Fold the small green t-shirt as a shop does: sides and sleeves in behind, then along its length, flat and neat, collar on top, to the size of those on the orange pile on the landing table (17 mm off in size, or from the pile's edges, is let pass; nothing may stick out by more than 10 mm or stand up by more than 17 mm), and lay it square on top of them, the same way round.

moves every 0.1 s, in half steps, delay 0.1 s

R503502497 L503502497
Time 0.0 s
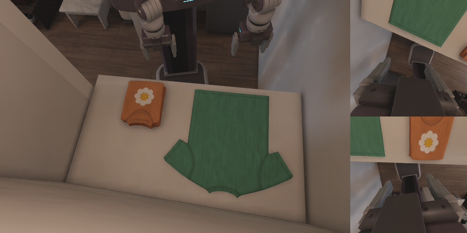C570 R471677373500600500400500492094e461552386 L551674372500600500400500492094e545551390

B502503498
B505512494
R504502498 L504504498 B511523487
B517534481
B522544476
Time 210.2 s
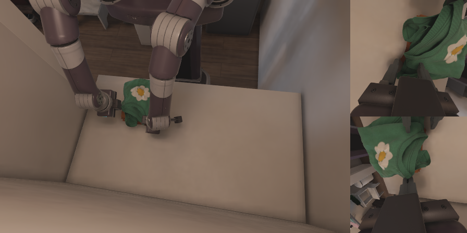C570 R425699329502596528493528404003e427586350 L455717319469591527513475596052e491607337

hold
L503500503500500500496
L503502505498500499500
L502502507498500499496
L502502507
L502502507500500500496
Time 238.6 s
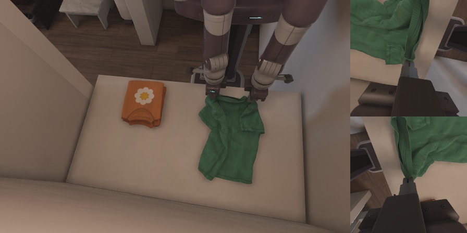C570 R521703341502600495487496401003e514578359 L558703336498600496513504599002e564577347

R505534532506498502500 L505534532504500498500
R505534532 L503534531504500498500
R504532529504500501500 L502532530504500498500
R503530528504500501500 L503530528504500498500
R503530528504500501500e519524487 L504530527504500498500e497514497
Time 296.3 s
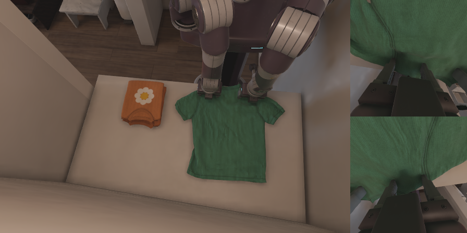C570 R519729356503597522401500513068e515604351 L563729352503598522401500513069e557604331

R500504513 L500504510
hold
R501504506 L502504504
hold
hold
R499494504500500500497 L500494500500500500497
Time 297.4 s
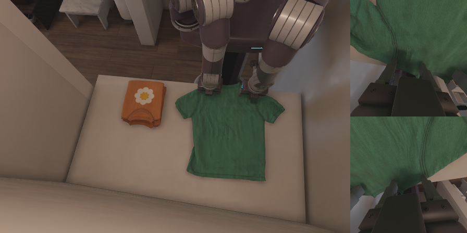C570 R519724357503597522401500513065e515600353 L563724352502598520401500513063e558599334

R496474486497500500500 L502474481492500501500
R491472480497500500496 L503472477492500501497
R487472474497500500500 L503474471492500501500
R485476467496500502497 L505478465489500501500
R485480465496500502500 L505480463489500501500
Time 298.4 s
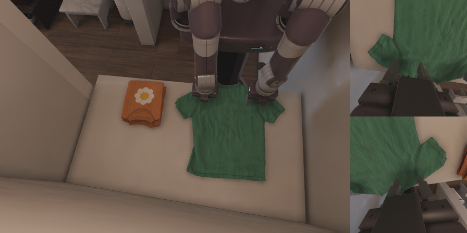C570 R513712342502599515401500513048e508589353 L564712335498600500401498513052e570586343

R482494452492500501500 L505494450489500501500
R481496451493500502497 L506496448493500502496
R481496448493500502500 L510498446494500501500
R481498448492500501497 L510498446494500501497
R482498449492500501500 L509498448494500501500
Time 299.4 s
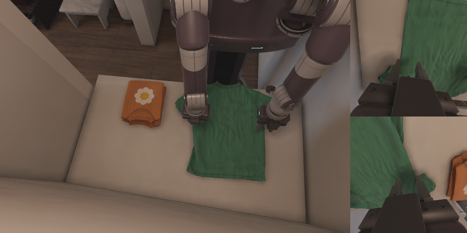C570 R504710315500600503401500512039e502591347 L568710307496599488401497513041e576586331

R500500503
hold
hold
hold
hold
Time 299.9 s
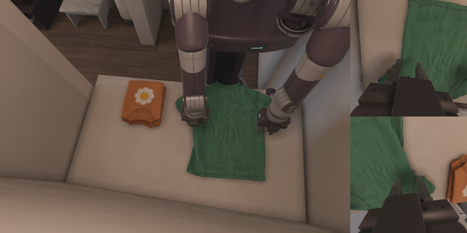C570 R503710314500600502401500512039e501592347 L568710306496599487401498513041e576586330

hold
R498502496500500500497 L501500496500500500497
R494502482497500500500 L502502481
R492504472 L506504471
R489504466497498500500 L506504464
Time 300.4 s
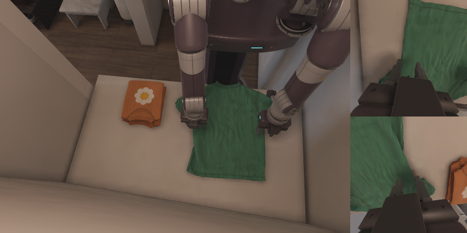C570 R502710312500600500401500512036e501592346 L569710303496599487401498513038e576586328

R486504460494498501500 L505504455
R484506453e490522490 L506504448e511520493
R487510453494498501500 L506508445501500498500
R488508454494498501497 L505506447504500498496e511530506
R488506454493498502500 L502504447e511532512
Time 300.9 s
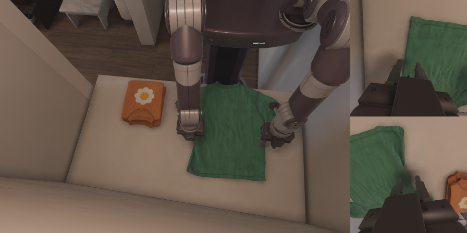C570 R499711300500600497401500510036e499596341 L571712292497599484401499513038e577589321

R491508457494500501500 L499502448509500502500e513532513
R493504455494500501500e495516481 L487492446509500508500e514514511
R495508459 L484498450506500508500
R495512462497500500500 L494512457502498501500
R495516465497502500500 L501520464501496498500
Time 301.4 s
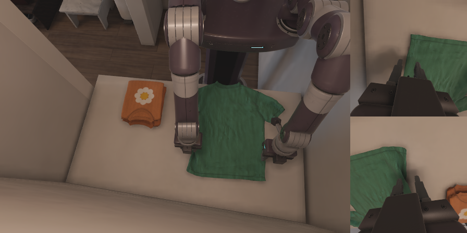C570 R497713288499600494400500510033e498603337 L571714279497599488401499512034e579597320

R495516468497502500500 L501520467
R495518468497502500500 L501522470500498500500
R497518469497502500500 L500522472500498500500
R496520473497502500500 L499520473500498500500
R496518476 L500520474500498500500
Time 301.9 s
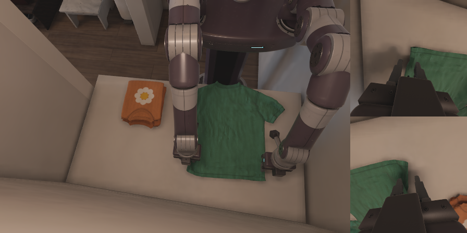C570 R496718278499600492401500512033e497610332 L570720270498599490400499510034e579606316

R496516476497502500500 L499518479501498498500
R496514479497502500500 L500518482
R497512485 L499514486498498499500
R498508493497500500500 L501508493
R500502500
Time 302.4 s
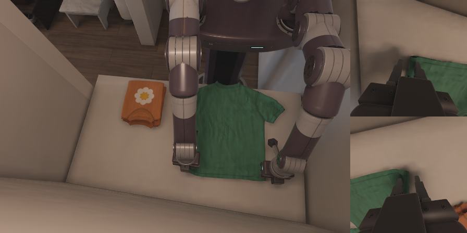C570 R495722273499600491401500513033e497617329 L570724264499600490400500508034e579614314

hold
hold
R500506500 L500502500
R498510499 L498506499
R498512499 L498508499
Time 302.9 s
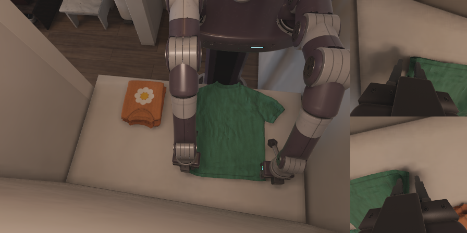C570 R495722273499600490401500513033e497618329 L570724264499600490400500508034e579614314

R500514497 L497508500
R500516497 L497510500
R498516496 L498512499
R498516496 L500510497
R500516497 L498510499499500502500
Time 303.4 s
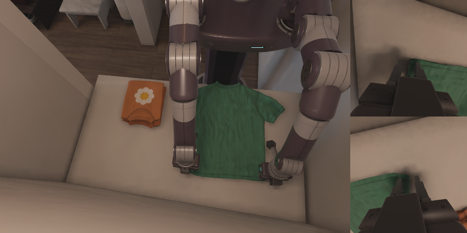C570 R494726271499600490401500513033e496621328 L570727263499600490400500508034e579617313

R498514499 L498508499
R498510499 L498506499
R500506500
hold
hold
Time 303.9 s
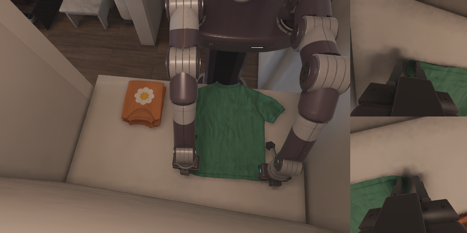C570 R494729271499600490401500513033e496625328 L569728263499599490400499508034e579619313

hold
L500502503
R500504500 L500504503
R500506500 L500506500
R500508500 L500508500
R500506500 L500508503
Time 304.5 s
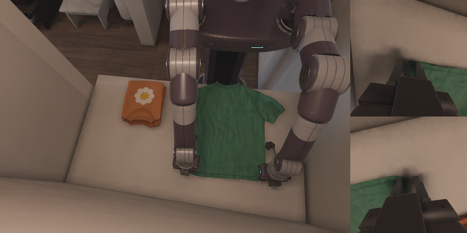C570 R494730270499600490401500513033e496626327 L569729262499599490400499508034e579619312

R500506503 L500506503
R500508503 L502506501
L500508500
hold
hold
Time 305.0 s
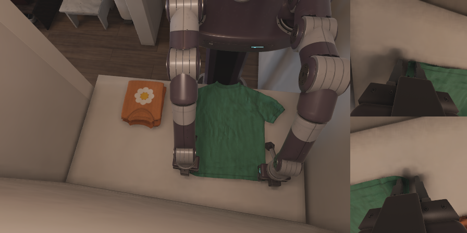C570 R494730270499599490401500513033e496626327 L569730262498599490400499508033e579620312

R500508503 L502506501
hold
L499506502
R502508501499500502500
R504508501499500502496 L496506502498500499496
R506508502
L496506502500500500496
R505508504 L496506502501500498496
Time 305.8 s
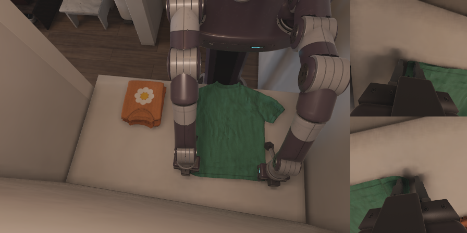C570 R495730270499599489401500513033e497626327 L569730262498599489400499508029e578620312

R506508502 L496506502501500498496
R506508502 L496506502500500500496
R505508504500500500496 L496506502500500500496
R505508504 L496506502500500500496
R503508503502500501496 L495506503498500499496
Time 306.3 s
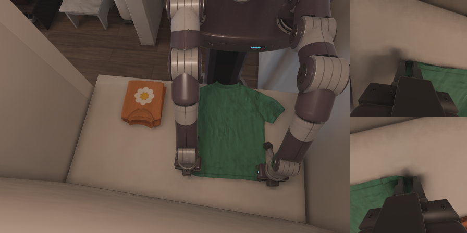C570 R496730270499599489401501513025e497626327 L568730263498599490400499508019e578620312

R506508502 L495506503498500499496
R506508502500500500496 L496506502
R506508502 L496506502500500500497
R505508504500500500496 L493506502
R506508502 L493508502500500500497
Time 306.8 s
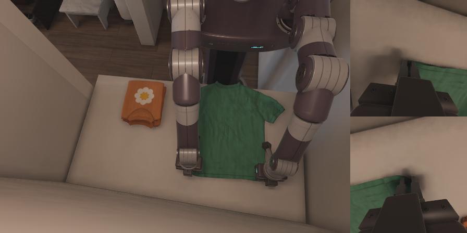C570 R497730270499599489401501513016e498626327 L567730263499599489400500508009e577620313

R505508504502500501497
L499506502500500500497
R502508504500500500497
hold
R500508503500500500497
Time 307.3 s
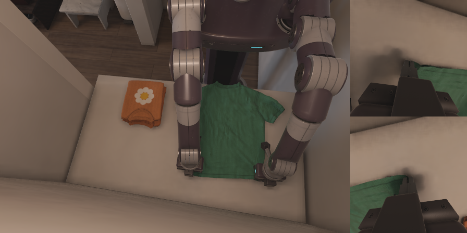C570 R498730270499599489401500513003e498626327 L566730263499599490400500508002e577621313

hold
L499508502500498500506
R500508503500500500506
L500506503500500500500
hold
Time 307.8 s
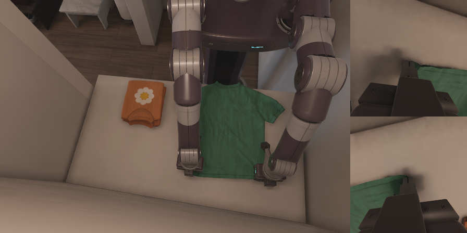C570 R498730270499599489401501513003e498627327 L566730263499599490400500507003e576621313

hold
hold
L499508502
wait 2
R496502505 L500500503
R493496505 L500494503
R488490505 L499486502
R488482505500498503500 L499480502500502500500
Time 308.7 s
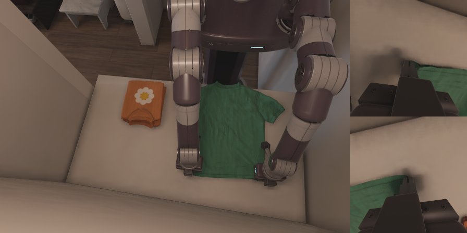C570 R497730270499599489401501513003e498626327 L566729263499599490400499508003e577620313

R489478507 L500476503
R488478508 L500474503498502499500
R488476508 L500474503
R491472508 L500472503501502498500
R494470511 L502472507
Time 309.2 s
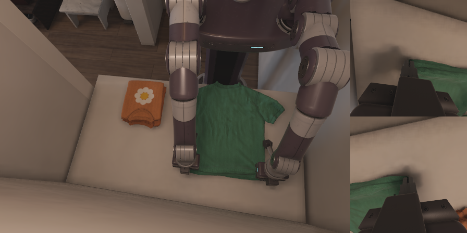C570 R494724271498599489401500512003e496620329 L566723263499599489400500509003e576614314

R495470512 L502470510500502500500
R496470515 L501470514
R497468516 L501468514500502500500
R497468516 L502468517
R499468517 L502470517500502500500
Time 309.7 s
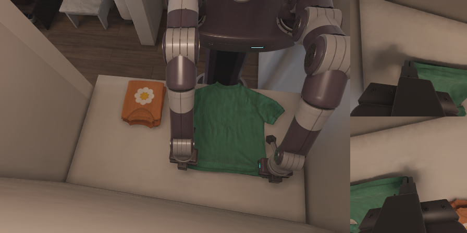C570 R493715274498599489401500512003e496611331 L566714265499599489401500511003e577606316

R499468520 L502470517500504500500
R499468520 L502470517
R499470517 L502470517
R499472517 L502472517
R500472518 L502474517
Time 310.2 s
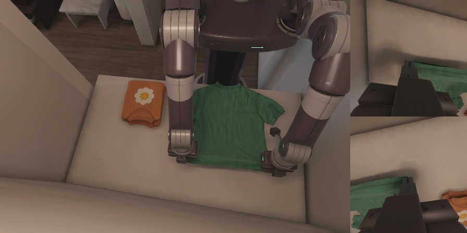C570 R492706279498599489401500512003e495602336 L566706269499599489401500513003e578597320

R502472517 L502476517
R502474517 L502476517
R502478517 L503478515
R500480516 L503482515
R501482514 L501482514
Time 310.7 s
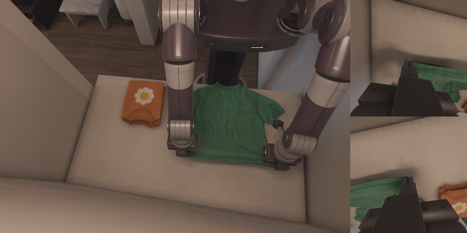C570 R493699283498599489401500512003e496595340 L567699273499599489401500513003e578590324

R501484514 L500484513
R501488511 L500488510
R499496502 L500498503
R498506493 L501506493
R497512487 L500512487
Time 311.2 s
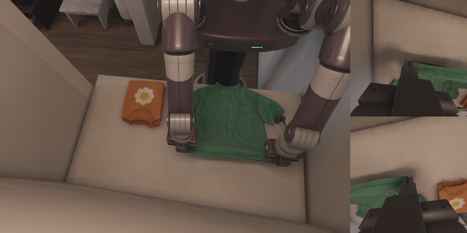C570 R493695285498599490401500512003e496591342 L567695276499599489401500513003e578587326

R499514486497500500500 L500516487
R499516486 L499516486497500500500
R497516485 L499516486
R497518482497500500500 L498518483497500500500
R497520482496500502500 L498520483497500500500
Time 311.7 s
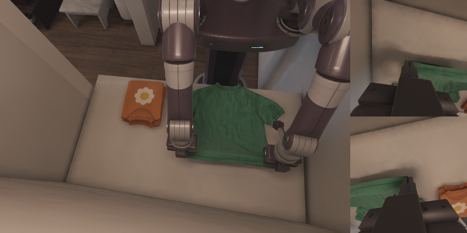C570 R492699281498599489401500512003e496596339 L566699272498599489401500513003e578591323

R498522483 L498522483
R498524483497500500500 L498522483496500499500
R497524482 L498524483
R496526483497500500500 L497526482497500500500
R497528485 L498528483497500500500
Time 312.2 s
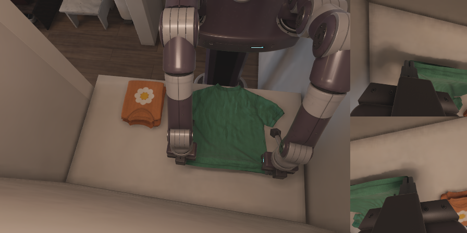C570 R492705276498599487401500512003e495602335 L566705266499599487401500512003e577597320

R499528486496500502500 L500528484497500500500
R499530486 L500528484497500500500
R499530486497500500500 L499530486497500500500
R497530485497500500500 L499530486497500500500
R497530487 L499530489497500500500
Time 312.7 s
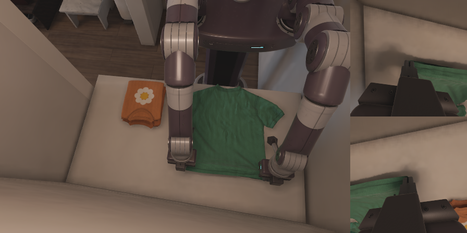C570 R491713271497599485401499513003e495610332 L565713262498599485401500512003e577605316

R498528490497500500500 L500530490497500500500
R498528490 L499528489
R498528490497500500500 L499526489497500500500
R498528490 L499526492
R498526493 L501524493
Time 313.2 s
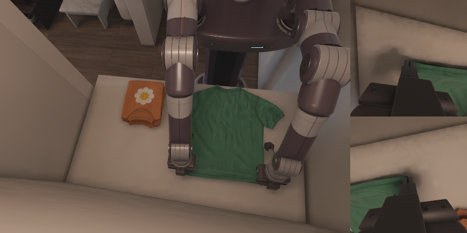C570 R490720268497599483401499513003e495618329 L565720258498599483401500512003e576613314

R499524494 L499524494
R499522494 L499522494
R499518494 L500520497
R498516496 L500518497
R498514499 L501516498
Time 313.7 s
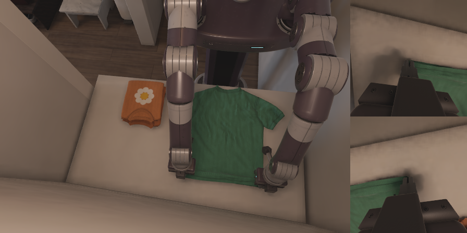C570 R490727265497599483401499513003e494625327 L564727256498599483401500512003e576621312

R500510500 L501508498
hold
hold
hold
R500496503 L499496502
